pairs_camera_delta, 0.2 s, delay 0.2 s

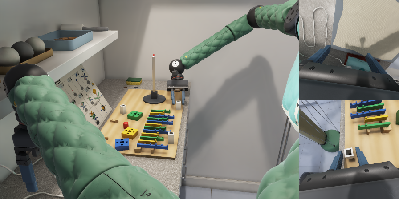R 151 15 1445, 0 93 -36, -100 1 3, 40. L -243 161 640, 2 92 40, -14 40 -91, 110. Base. Camera 642, -2 -92 -40

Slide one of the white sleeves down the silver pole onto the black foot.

R: position x=+0 y=+4 z=+1 grip=-40 | L: position x=+0 y=+0 z=+0 | base forward=+0 left=+0 turn_left=+0.0
